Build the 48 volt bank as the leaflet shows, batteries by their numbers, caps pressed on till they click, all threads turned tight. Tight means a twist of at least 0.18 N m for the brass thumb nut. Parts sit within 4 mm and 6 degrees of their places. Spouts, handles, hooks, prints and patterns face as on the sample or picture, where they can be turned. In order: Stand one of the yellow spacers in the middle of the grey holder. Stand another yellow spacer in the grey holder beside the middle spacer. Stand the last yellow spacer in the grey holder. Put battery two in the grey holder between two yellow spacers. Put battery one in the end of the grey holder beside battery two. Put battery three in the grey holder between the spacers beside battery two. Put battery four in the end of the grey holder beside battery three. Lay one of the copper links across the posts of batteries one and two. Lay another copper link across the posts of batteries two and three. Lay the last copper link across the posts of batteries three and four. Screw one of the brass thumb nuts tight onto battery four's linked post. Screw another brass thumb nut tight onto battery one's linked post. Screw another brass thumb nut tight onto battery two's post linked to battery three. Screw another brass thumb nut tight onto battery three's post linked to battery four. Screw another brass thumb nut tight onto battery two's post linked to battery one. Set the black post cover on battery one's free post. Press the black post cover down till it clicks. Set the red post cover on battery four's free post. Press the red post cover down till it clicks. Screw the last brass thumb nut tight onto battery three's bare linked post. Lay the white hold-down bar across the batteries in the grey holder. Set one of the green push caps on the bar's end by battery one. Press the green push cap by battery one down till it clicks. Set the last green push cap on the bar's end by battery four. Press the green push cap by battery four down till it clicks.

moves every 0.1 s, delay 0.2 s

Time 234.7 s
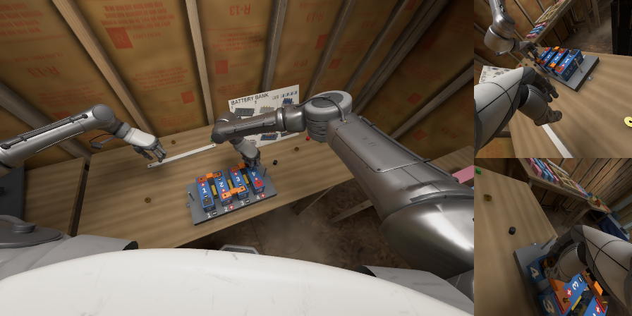C555 R512655352501600500584499446021t515531635i525569635m507568635r489544571e556565327 L407638346500600500400500506028t515472635i526427635m506428635r489457571e350565273 E505555

R501499498500516500500t506545478i497480492m499481489r500500497
R501499498500537500500t508553468i496475488m498475486r500500497
R502499499501551501500t507550469i495474488m498477487r500500497e510509498
R502499498500556501500t507550470i495473488m498476487r500500497
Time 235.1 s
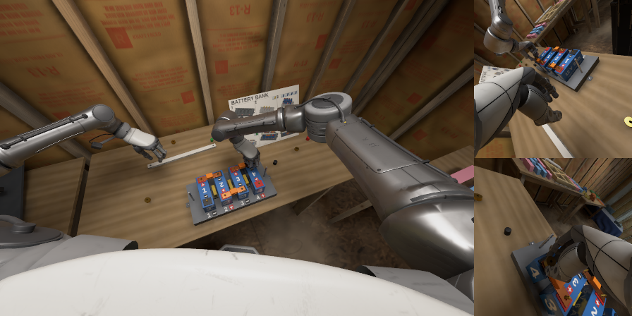C555 R512655352501600500575499434016t516535634i526567635m507565634r489544569e556565326 L408638346500600500400500506028t515472635i526427635m506428635r489457571e350565273 E505555

R502499498500556501500t507548472m498477488r500500497
R502499497500556500500t506543476i494478491m498481490r500500497e533506495
R504498497500556500500t504536482i489484493m501493496r500501497
R504499496500556501500t503528488i488486494m502507504r500501497e549503490
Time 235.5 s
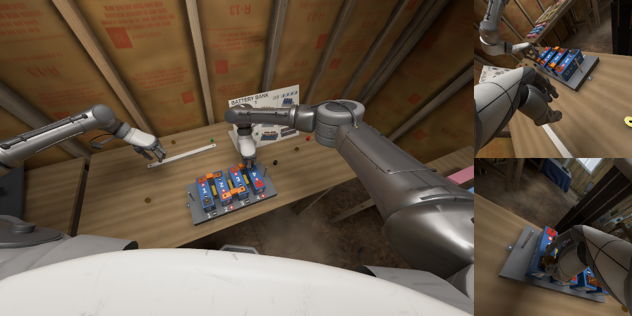C556 R512655352501600501496501400005t517538633i535565634m505552629r489544565e568569324 L408639346500600500400500506028t515472635i526427635m506428635r489457571e351565273 E505555

R504500495500556502500t502519493i491486495m501511506r500501497e553501487
R503501494500556502500t501511497i493488496m502514507r500501497e553499484
R503501494500556501500t500507498i498493498m501508503e549496483
R502501495500556501500t500507498r500501499e543490484
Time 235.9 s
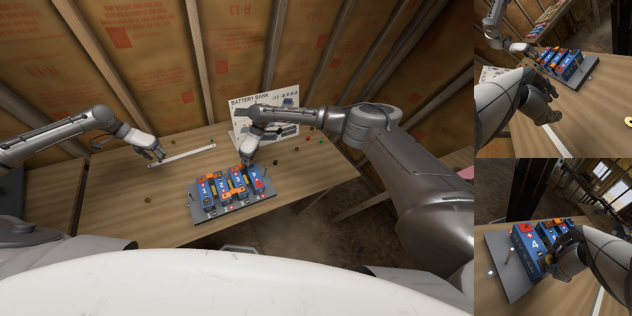C556 R512655352501600501432501426009t517537633i527571636m506555630r489545562e583569321 L408638346500600500400500506028t515472635i526427635m506428635r489457571e350565272 E505555

R501500495500551501500t501512496i498492498m500501500r500501500
R501499494500543502500t502521493i497488497m500495498e526493488
R499500494500538502500t504533485i496482494m500488494r500500501e524521480
R498500493500539501500t505540479i496477491m499484492e524548469
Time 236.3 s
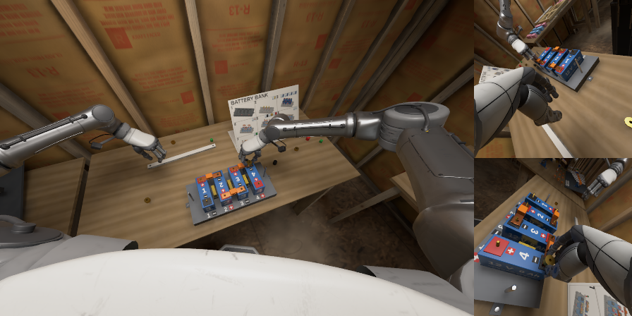C555 R512655353502600500400502493014t516536633i527569635m506562633r489546560e600564316 L407638346500600500400500506028t515472635i526427635m506428635r489457571e350565273 E505555

R498500493500543501500t505538480m499486492
R499500494501548501500t504536482m500488494r500501499
R498499496501552501500t503532485i495478492m502500501
R498499498502555500500t502526489i495479493m501509506
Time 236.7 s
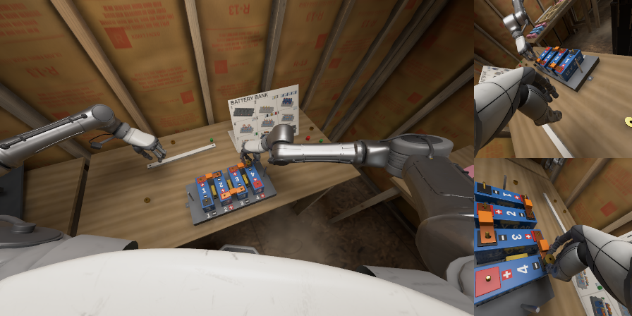C555 R512655352501600499418501557004t517540632i528572636m505549626r489546561e610585300 L407638346500600500400500506028t515472635i526427635m506428635r489457571e349565273 E505555

R497500499502556500500t501520492i495482494m501512507e463557477
R497500500501556500500t500513496i495485496m501515508
R498500500501556500500t500508498i495487497m501517509
R498500500500549499500t500505498i497492498m501510505e446531496
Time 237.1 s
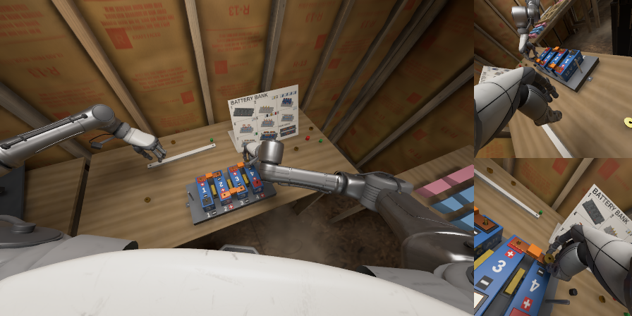C555 R512655353499600499483500598006t517540633i528572636m506550628r489547560e598610290 L407638347500600500400500506028t515472635i526427635m506428635r489457571e350565274 E505555

R498500500500530499500t500501499i500498499m500501500
R498501500501513499500t500501499i501499499m500499498
Rt500502499i502502500m500497498
Rm500499499
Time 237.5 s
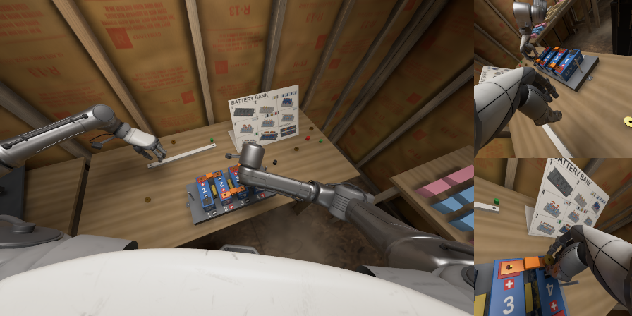C555 R512655352500600500529500596011t516536633i528572636m506553629r489547560e584618288 L407639347500600500400500506028t515472635i526427635m506428635r489457571e350566274 E505555

Rt500502499i501502500m500500499
Rt500500499i500504500m500504500
Rt499495500i498505500m500515504r500498504
R499498500500500500500t499493501i497502500m501521507r500499505
